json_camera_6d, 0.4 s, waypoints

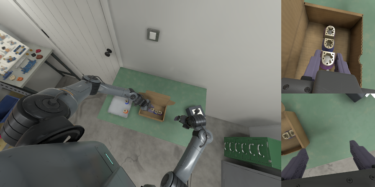R 312 218 777, -3 30 95, 88 46 -12, 94. L 102 145 943, 60 48 64, -30 88 -37, 34. Base. Camera 986, 0 -39 -92
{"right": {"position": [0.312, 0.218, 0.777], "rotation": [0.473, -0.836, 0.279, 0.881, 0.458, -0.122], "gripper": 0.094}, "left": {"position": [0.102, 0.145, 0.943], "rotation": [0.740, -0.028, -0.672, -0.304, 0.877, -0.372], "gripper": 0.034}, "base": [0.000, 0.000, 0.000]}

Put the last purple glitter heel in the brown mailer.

{"right": {"position": [0.312, 0.217, 0.777], "rotation": [0.473, -0.836, 0.279, 0.881, 0.458, -0.121], "gripper": 0.094}, "left": {"position": [0.101, 0.158, 0.973], "rotation": [0.740, -0.028, -0.672, -0.304, 0.877, -0.371], "gripper": 0.046}, "base": [0.000, 0.000, 0.000]}
